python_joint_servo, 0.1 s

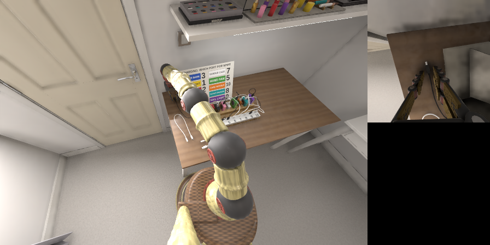R joints -23 40 43 30 -7 69 -164, 747 275 25, 2 -12 -99, 18 -98 13, 27. Torso joints 121. Base. Camera 48 196 816, 51 0 -86, 1 -100 0
arm.servo_j([-0.409, 0.704, 0.749, 0.516, -0.131, 1.200, -2.861])
arm.gripper.move(0.027)
torso.move(0.121)
base.move(0.000, 0.000, 0.000)

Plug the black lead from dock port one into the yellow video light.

arm.servo_j([-0.410, 0.712, 0.747, 0.514, -0.131, 1.197, -2.860])
